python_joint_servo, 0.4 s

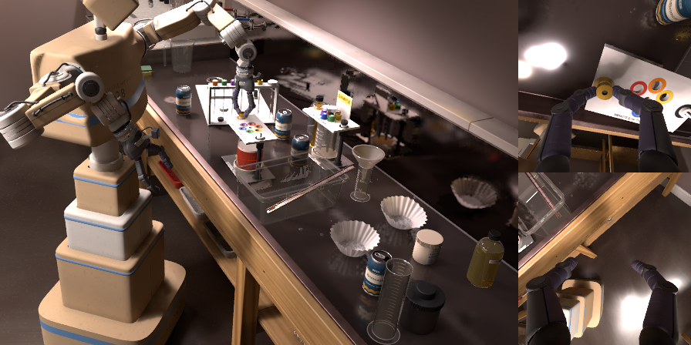R joints 102 81 -70 118 -84 4 -139, 414 -420 249, 54 17 -82, 3 -98 -18, 84, tips 0 -51 146, 0 50 146. L joints 123 9 -125 74 -70 38 -58, 466 187 196, 0 0 -100, 87 -50 0, 18, tips 0 18 145, 0 -17 146. Torso joints 510. Base. Camera 970 -1657 1059, -19 84 -50, 96 26 7
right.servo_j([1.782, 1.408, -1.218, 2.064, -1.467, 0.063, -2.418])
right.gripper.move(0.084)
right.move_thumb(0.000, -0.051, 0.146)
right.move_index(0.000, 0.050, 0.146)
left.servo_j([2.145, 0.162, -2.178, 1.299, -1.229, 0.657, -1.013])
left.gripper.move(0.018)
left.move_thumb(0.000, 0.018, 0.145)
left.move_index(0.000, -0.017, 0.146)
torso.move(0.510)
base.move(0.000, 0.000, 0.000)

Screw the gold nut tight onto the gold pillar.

left.servo_j([2.160, 0.171, -2.191, 1.329, -1.200, 0.654, -1.112])
left.gripper.move(0.003)
left.move_thumb(0.000, -0.012, 0.129)
left.move_index(0.000, 0.025, 0.119)
